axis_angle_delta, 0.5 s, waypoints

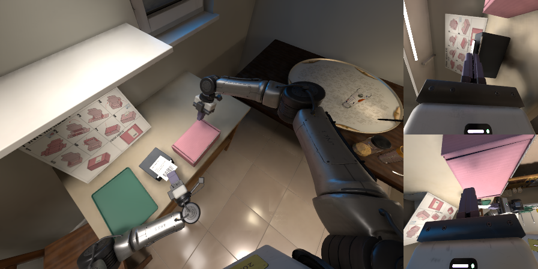R 600 -172 928, -20 35 -91, -88 -48 0, 0. L 389 51 874, 98 19 0, 0 0 -100, 0. Base. Head -22 61. Camera 220 -24 1490, 44 -18 -88, -37 -93 0

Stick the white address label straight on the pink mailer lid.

right position: 0.1 0.0 0.0; gripper: 0.0
left position: 2.6 -11.0 4.4; rotation: -0.33 0.22 -0.92 0.6; gripper: 0.0
base: 0.0 0.0 0.0
head: 0.5 0.0
